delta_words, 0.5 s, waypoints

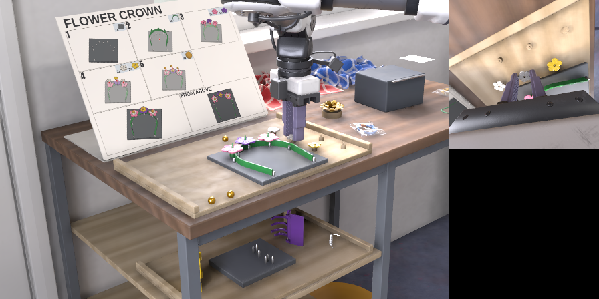R 121 439 1207, -1 100 -1, 44 0 -90, 24. Camera 469, -1 36 93, 100 4 0

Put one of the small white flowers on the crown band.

R left 13 up 44 near 8 cw 13 close 5
